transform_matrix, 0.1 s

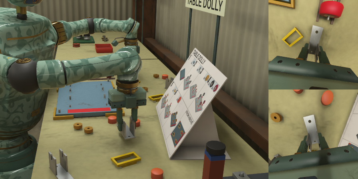R 636 -176 51, 0 -1 -100, 80 60 -1, 34. L 419 461 58, 0 0 -100, -45 90 0, 34. Base. Camera 954 -1043 495, -30 89 -33, 94 33 2
right matrix: -0.604 0.797 0.000 0.636 0.797 0.604 -0.008 -0.176 -0.006 -0.005 -1.000 0.051; gripper: 0.034
left matrix: -0.895 -0.445 0.002 0.419 -0.445 0.895 -0.001 0.461 -0.001 -0.002 -1.000 0.058; gripper: 0.034
base: 0.000 0.000 0.000

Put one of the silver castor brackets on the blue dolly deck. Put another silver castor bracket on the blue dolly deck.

right matrix: -0.587 0.810 -0.001 0.591 0.810 0.587 -0.007 -0.164 -0.005 -0.005 -1.000 0.068; gripper: 0.000
left matrix: -0.960 -0.281 0.000 0.424 -0.281 0.960 -0.001 0.412 0.000 -0.001 -1.000 0.075; gripper: 0.000
